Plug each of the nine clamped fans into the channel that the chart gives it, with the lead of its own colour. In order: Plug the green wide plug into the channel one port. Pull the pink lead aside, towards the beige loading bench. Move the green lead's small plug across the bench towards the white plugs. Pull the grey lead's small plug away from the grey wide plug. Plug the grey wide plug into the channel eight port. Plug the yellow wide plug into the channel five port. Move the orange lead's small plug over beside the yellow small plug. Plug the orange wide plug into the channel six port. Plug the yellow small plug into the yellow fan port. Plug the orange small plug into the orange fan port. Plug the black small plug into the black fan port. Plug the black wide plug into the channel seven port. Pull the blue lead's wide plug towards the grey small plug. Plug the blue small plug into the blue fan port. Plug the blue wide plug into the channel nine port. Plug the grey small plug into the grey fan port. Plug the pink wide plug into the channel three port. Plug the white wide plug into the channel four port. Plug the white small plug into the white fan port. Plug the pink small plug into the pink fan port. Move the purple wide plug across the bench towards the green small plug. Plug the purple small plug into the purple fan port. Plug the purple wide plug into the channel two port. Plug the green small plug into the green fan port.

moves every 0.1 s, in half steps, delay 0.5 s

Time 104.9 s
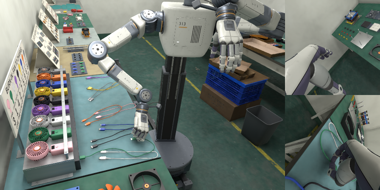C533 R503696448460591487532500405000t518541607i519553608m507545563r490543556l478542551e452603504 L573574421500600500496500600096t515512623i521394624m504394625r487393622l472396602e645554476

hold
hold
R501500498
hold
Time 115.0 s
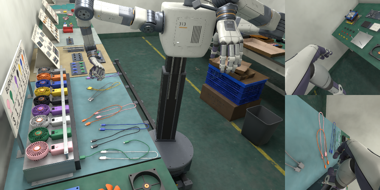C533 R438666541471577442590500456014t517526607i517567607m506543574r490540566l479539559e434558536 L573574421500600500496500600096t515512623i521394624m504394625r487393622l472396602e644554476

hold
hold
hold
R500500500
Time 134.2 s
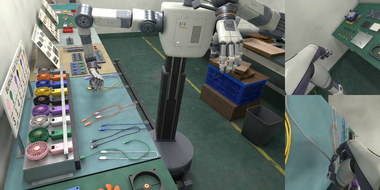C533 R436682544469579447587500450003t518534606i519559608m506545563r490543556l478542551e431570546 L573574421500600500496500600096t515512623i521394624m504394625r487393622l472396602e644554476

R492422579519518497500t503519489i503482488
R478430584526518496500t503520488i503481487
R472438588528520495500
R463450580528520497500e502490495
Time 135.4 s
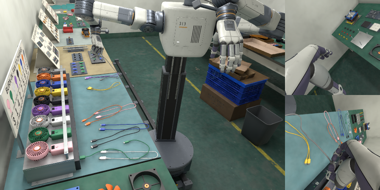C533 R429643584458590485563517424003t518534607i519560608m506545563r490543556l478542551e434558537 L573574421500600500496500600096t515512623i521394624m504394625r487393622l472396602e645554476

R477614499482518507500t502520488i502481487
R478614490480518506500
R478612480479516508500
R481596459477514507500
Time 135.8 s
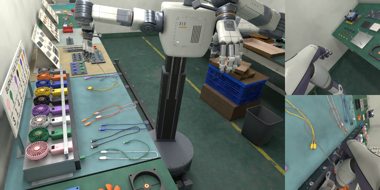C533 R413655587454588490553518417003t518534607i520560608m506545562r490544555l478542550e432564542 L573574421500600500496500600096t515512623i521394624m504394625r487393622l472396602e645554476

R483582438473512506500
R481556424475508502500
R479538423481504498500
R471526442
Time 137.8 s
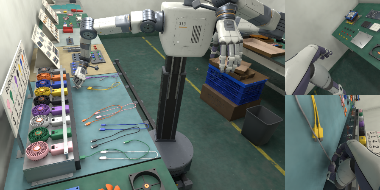C533 R398694568445580476538499408004t518533607i518560608m506545563r490544555l478542551e432590558 L573574421500600500496500600096t515512623i521394624m504394625r487393622l472396602e645554476

R491500496t500512494i502489493
R489502495t500514492i502487492
R486502496t500516491i503485491
R485502495t501518490i504483490
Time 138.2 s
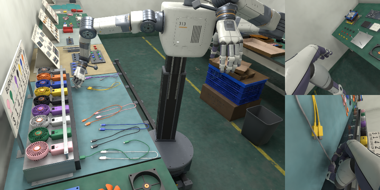C533 R397694568445580477539500408004t519533607i518560608m506545563r490544555l478542551e432589557 L573574421500600500496500600096t515512623i521394624m504394625r487393622l472396602e645554476

Rt501520488i504482488
Ri504481488
hold
hold
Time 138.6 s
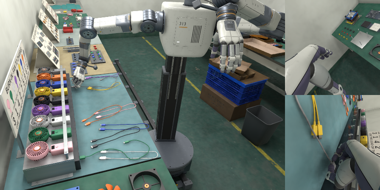C533 R397694567445580477539500408004t519533606i518560608m506545563r490544555l478542551e432589557 L573574421500600500496500600096t515512623i521394624m504394625r487393622l472396602e644554476

hold
R486500496
R485500495499498502500
R481502498499492502500
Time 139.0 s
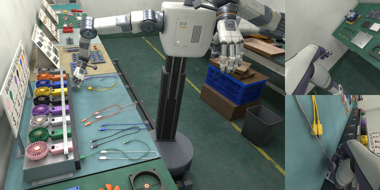C533 R396694567445580477539501408004t520533606i518560608m506545563r490544555l478542551e432589558 L573574421500600500496500600096t515512623i521394624m504394625r487393622l472396602e645554476

R478502499499488502500
R477502497500496500500
R480502491500508500500
R484502487500518500500
R484500487499518502500
R484500491499506502500
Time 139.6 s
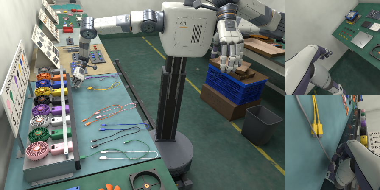C533 R396694567445580476540500409004t520533606i518560608m506545563r490544555l478542551e432590558 L574574421500600500496500600096t515512623i521394624m504394625r487393622l472396602e645554476

R482500496499492502500
R478500499499482502500t498520489i504480487
R478500499499482502500
R478500495499494502500
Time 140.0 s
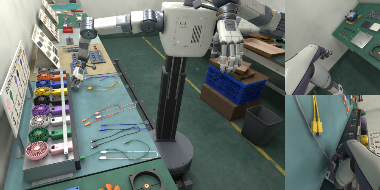C533 R395694567445581479537501407004t520533606i518560608m506545563r490544555l478542551e432589557 L573574421500600500496500600096t515512623i521394624m504394625r487393622l472396602e644554476

R482502492500508500500
hold
R486500492500506500500
hold
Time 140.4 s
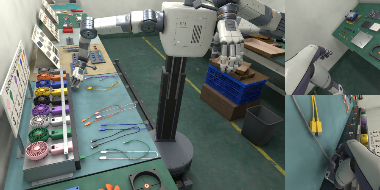C533 R395694567445580477540501408004t520534606i518560608m506545563r490544555l478542551e432590558 L574574421500600500496500600096t515512623i521394624m504394625r487393622l472396602e645554476

hold
hold
hold
R494500498
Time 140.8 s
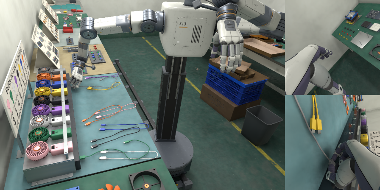C533 R394694567445580477540501408004t518534606i519560608m506545563r490544555l478542551e432590558 L574574421500600500496500600096t515512623i521394624m504394625r487393622l472396602e645554476

R498500499
R502500501
R504500502
Rt501518490i503482487
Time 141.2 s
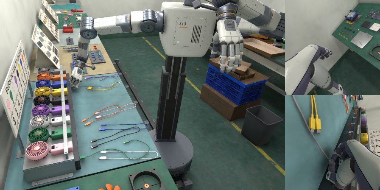C533 R393694567445581478539501408003t518534606i519560608m506545563r490544555l478542551e432590558 L573574421500600500496500600096t515512623i521394624m504394625r487393622l472396602e644554476

Rt501516491i503483489
Rt501517490i503483488
Rt502519489i504481486
Rt502517491i504482488
R500500500t502520488i504480485
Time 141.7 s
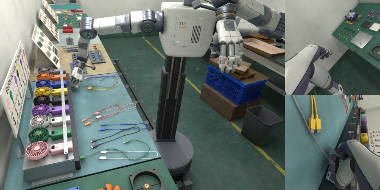C533 R394694567445580477539501408003t517534607i519560608m506545563r490544555l478542551e432589558 L573574421500600500496500600096t515512623i521394624m504394625r487393622l472396602e645554476

R496500498
R495500498
R494502498t501518490i503482487
Rt500510495i501490494
R496500498t499500500i500499500
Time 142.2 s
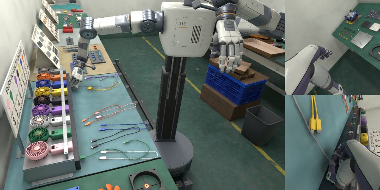C533 R394694567445580477539501408004t517533607i518560609m506545563r490544555l478542551e432589558 L573574421500600500496500600096t515512623i521394624m504394625r487393622l472396602e645554476

R498500499t500498500i500502500
Rt500496500i500504500
Rt500492501i499509500m500499503r500499502l500499501
Rt500493501m500499507r500496504l501498504
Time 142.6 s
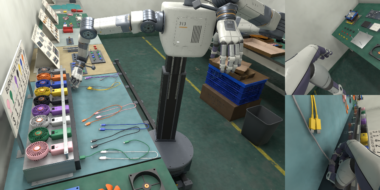C533 R393694567445580477539501408004t518533606i519560608m506545563r490544555l478542551e432589558 L573574421500600500496500600096t515512623i521394624m504394625r487393622l472396602e644554476

Rt500497500i499503500m500498507r500498506l500499503
Ri499500499m500500506r500497507l501498505
Rt500501499m500500505r500500509l500500503
R500502500499502502500r500501508
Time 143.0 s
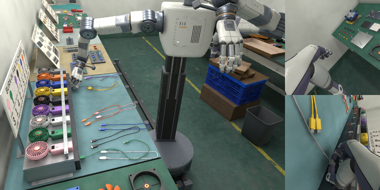C533 R393694567445580477539501408008t517530606i519563608m506545563r490544556l478542551e432589558 L573574421500600500496500600096t515512623i521394624m504394625r487393622l472396602e645554476

R505502504498508506500r500501506l500500502
R508504508496514509500r500501504
R508502508496514509500r500500501
R505502504r500501498
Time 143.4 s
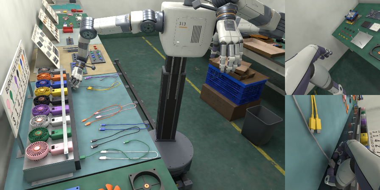C533 R393694567445580477539501408015t517525607i517568608m506543571r490539563l478540556e432589558 L573574421500600500496500600096t515512623i521394624m504394625r487393622l472396602e645554476

Rr500500496l501500501
Rt500505500i500495500l501499501
Rr500499498
Ri500495500
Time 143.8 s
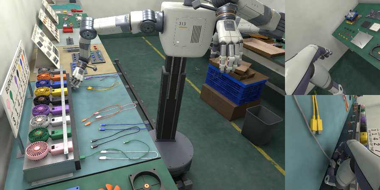C533 R394694568440577479533500406014t517526606i517568608m506543574r490540571l478540558e432590558 L573574421500600500496500600096t515512623i521394624m504394625r487393622l472396602e645554476

Ri500495500
Rt500501500i500495500
Rt500502500i500501500
Rt500503500i500501499
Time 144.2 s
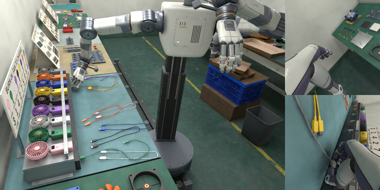C533 R394694568439576480532500405011t517528606i517565608m506543574r490540567l479539559e432590558 L573574421500600500496500600096t515512623i521394624m504394625r487393622l472396602e645554476

Rt500504500
hold
Rt501501499i501497499
Rt501508495i502489495m500500498r500500497l500501498
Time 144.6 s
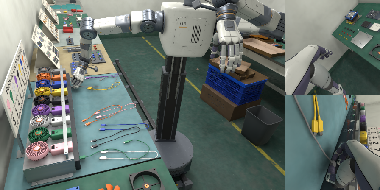C533 R395694568439576480532500405005t517532606i518562608m506543574r490540566l479539559e432590558 L573574421500600500496500600096t515512623i521394624m504394625r487393622l472396602e645554476

Rt502515491i503483491m500500497
Rt502517490i503482489m500500497r500500497l501500497
Rt502517490i503481489m500500497r500500497l501500498
Rm500500497r500500497l501500498
Rm500500497r500500497l500500498
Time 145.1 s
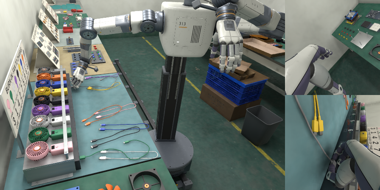C533 R394694568439576480532500405003t518534606i518563608m506543574r490540566l479539559e432590558 L573574421500600500496500600096t515512623i521394624m504394625r487393622l472396602e644554476

Rt502517490m500500497r500500497l500500498
hold
R498500499i503481488m500500497r500501497l500501498
R495500498
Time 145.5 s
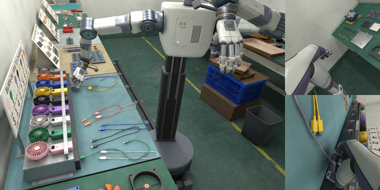C533 R394694568439576480532500405002t518535606i520562608m506544570r490540562l479540556e432590558 L573574421500600500496500600096t515512623i521394624m504394625r487393622l472396602e645554476

R489500495
R485498494m500501498r500501499l500501499
R483498495500496500500
R481500498500488500500
Rr499501499l500501499
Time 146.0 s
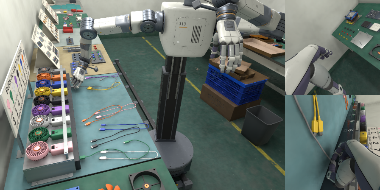C533 R395694568439577480532500405002t517535606i518562608m506544565r490540558l479540553e432590558 L573574421500600500496500600096t515512623i521394624m504394625r487393622l472396602e645554476

R485500495499502502500
R486500492499516502500
R487500490499522502500
hold
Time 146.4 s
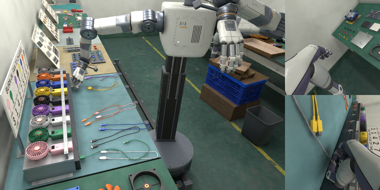C533 R394694567440577479533500406003t519535606i518562608m506545563r490541557l478541552e432590558 L574574421500600500496500600096t515512623i521394624m504394625r487393622l472396602e644554476

R483500495499498502500
R481500498499484502500
R480500502499480502500
hold
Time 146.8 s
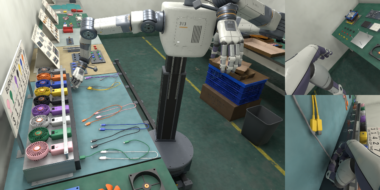C533 R394694567439577480531500405003t519535606i518562608m506545563r490542556l478542551e432590558 L574574421500600500496500600096t515512623i521394624m504394625r487393622l472396602e645554476

R480502496500502500500
R481502494500510500500
hold
R483502495499504502500
